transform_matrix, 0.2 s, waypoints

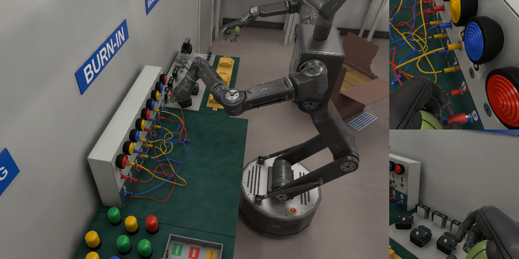R 440 -330 237, 13 55 -82, 92 24 31, 10, tips 18 29 106, 18 65 108, 7 43 74, -10 41 66, -21 39 59. L 652 122 137, 60 -30 -74, -2 -93 37, 1, tips 17 -35 106, 19 -56 108, 6 -45 62, -10 -43 56, -22 -42 51. Base. Camera 283 1298 1030, 15 -72 -67, -98 -21 1
right matrix: -0.368 0.921 0.128 0.440 0.797 0.241 0.553 -0.330 0.479 0.306 -0.823 0.237; gripper: 0.010; thumb: 0.018 0.029 0.106; index: 0.018 0.065 0.108; middle: 0.007 0.043 0.074; ring: -0.010 0.041 0.066; little: -0.021 0.039 0.059
left matrix: 0.796 -0.022 0.605 0.652 0.206 -0.930 -0.304 0.122 0.569 0.366 -0.736 0.137; gripper: 0.001; thumb: 0.017 -0.035 0.106; index: 0.019 -0.056 0.108; middle: 0.006 -0.045 0.062; ring: -0.010 -0.043 0.056; little: -0.022 -0.042 0.051
base: 0.000 0.000 0.000

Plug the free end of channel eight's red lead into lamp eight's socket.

right matrix: -0.368 0.921 0.128 0.440 0.797 0.241 0.553 -0.329 0.479 0.306 -0.823 0.237; index: 0.017 0.065 0.108; ring: -0.010 0.040 0.067
left matrix: 0.795 -0.024 0.607 0.654 0.205 -0.930 -0.305 0.122 0.571 0.367 -0.734 0.137; gripper: 0.000; thumb: 0.018 -0.043 0.102; index: 0.020 -0.048 0.104; ring: -0.010 -0.042 0.056
